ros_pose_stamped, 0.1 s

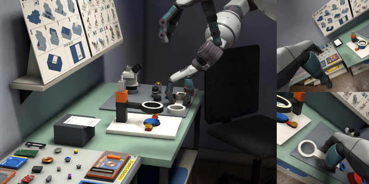R 673 -180 32, 2 0 -100, 100 -3 2, 26, tips 21 33 153, 30 79 155, 5 79 154. L 567 445 426, 0 0 -100, -100 0 0, 119, tips 22 14 152, 30 -130 154, 6 -130 154. Base. Camera 436 1715 662, 21 -93 -30, -98 -22 1
right_pose: {position: {x: 0.6734, y: -0.1797, z: 0.0324}, orientation: {x: 0.716, y: 0.698, z: 0.005, w: 0.008}}
right_gripper: {position: 0.0261}
right_thumb: {thumb_x: 0.0212, thumb_y: 0.0326, thumb_z: 0.1530}
right_index: {index_x: 0.0298, index_y: 0.0788, index_z: 0.1546}
right_middle: {middle_x: 0.0055, middle_y: 0.0794, middle_z: 0.1543}
left_pose: {position: {x: 0.5670, y: 0.4446, z: 0.4261}, orientation: {x: 0.707, y: -0.708, z: 0.001, w: 0.000}}
left_gripper: {position: 0.1190}
left_thumb: {thumb_x: 0.0215, thumb_y: 0.0136, thumb_z: 0.1519}
left_index: {index_x: 0.0299, index_y: -0.1296, index_z: 0.1536}
left_middle: {middle_x: 0.0058, middle_y: -0.1301, middle_z: 0.1545}
base: {forward: 0.0000, left: 0.0000, turn_left: 0.000}

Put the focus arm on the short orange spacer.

right_pose: {position: {x: 0.6767, y: -0.1745, z: 0.0504}, orientation: {x: 0.709, y: 0.705, z: 0.005, w: 0.008}}
right_gripper: {position: 0.0109}
right_thumb: {thumb_x: 0.0242, thumb_y: 0.0606, thumb_z: 0.1444}
right_index: {index_x: 0.0291, index_y: 0.0598, index_z: 0.1480}
right_middle: {middle_x: 0.0058, middle_y: 0.0708, middle_z: 0.1506}
